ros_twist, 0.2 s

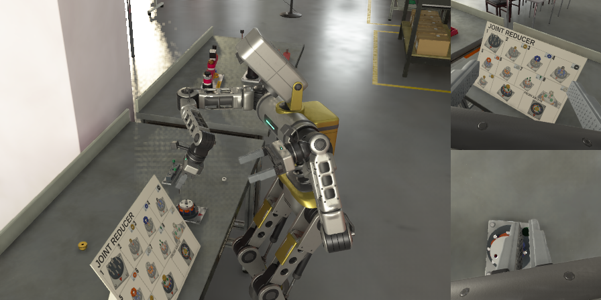R 446 -41 923, 44 -13 -89, -30 -95 0, 10. L 341 358 1211, 95 -11 -29, -14 -98 -10, 110. Base. Camera 791 1441 1951, -29 -82 -50, -95 32 2

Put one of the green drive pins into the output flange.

right_twist: {linear: {x: 0.007, y: 0.147, z: -0.010}, angular: {x: 0.00, y: 0.00, z: -0.09}}
right_gripper: {position: 0.007}
left_twist: {linear: {x: 0.000, y: 0.000, z: 0.000}, angular: {x: 0.00, y: 0.00, z: 0.00}}
left_gripper: {position: 0.110}
cmd_vel: {linear: {x: 0.000, y: 0.000}, angular: {z: 0.00}}
